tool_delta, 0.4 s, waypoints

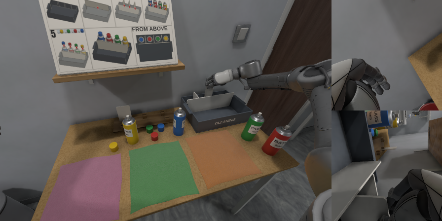R 267 389 739, -33 67 66, -93 -9 -37, 0, tips 17 41 133, 25 56 135, 6 56 135, -11 51 131. L -496 296 230, -13 99 -6, 40 -1 -92, 69, tips 12 -8 134, 25 -93 135, 6 -93 135, -11 -94 131. Base. Head -15 38. Camera 545, 0 62 79, 100 0 0

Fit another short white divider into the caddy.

R508499507500500500501t505532485i495480490m499486492r500500500 L499500500500501501501t500500500i500500500m500500500r500501500 B500501500
